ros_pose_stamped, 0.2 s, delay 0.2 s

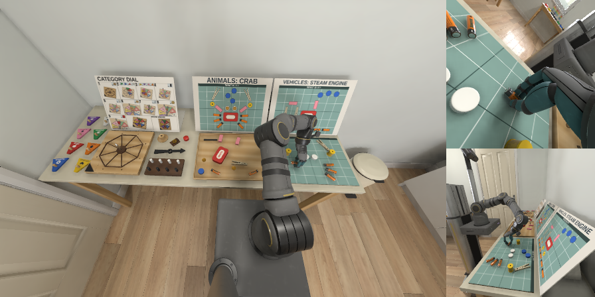R 393 -202 23, 0 0 -100, -100 8 0, 9, tips 13 30 104, 17 51 105, 4 51 105. Base. Camera 11 161 700, 56 2 -83, 4 -100 0
pose: {position: {x: 0.3931, y: -0.2021, z: 0.0227}, orientation: {x: 0.680, y: -0.734, z: 0.001, w: 0.001}}
gripper: {position: 0.0090}
thumb: {thumb_x: 0.0129, thumb_y: 0.0298, thumb_z: 0.1043}
index: {index_x: 0.0171, index_y: 0.0514, index_z: 0.1052}
middle: {middle_x: 0.0038, middle_y: 0.0514, middle_z: 0.1053}
base: {forward: 0.0000, left: 0.0000, turn_left: 0.000}

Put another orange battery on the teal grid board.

pose: {position: {x: 0.3926, y: -0.2016, z: 0.0189}, orientation: {x: 0.679, y: -0.734, z: 0.001, w: 0.001}}
gripper: {position: 0.0000}
thumb: {thumb_x: 0.0147, thumb_y: 0.0440, thumb_z: 0.0995}
index: {index_x: 0.0168, index_y: 0.0422, index_z: 0.1022}
middle: {middle_x: 0.0040, middle_y: 0.0456, middle_z: 0.1031}
